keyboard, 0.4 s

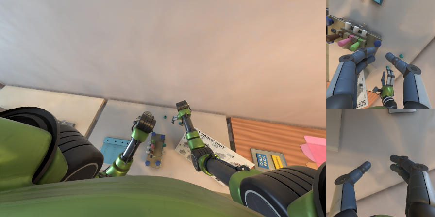R 120 875 374, -35 94 -3, -92 -33 20, 43, tips 0 -31 146, 12 29 146, -12 29 146. L -93 705 272, 0 100 1, -18 0 98, 22, tips 0 20 146, 12 -19 146, -12 -19 147. Base. Camera 975, 0 86 51, 100 0 0

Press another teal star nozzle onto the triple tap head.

R> d24 f31 w26 i4 q15 l13 x1
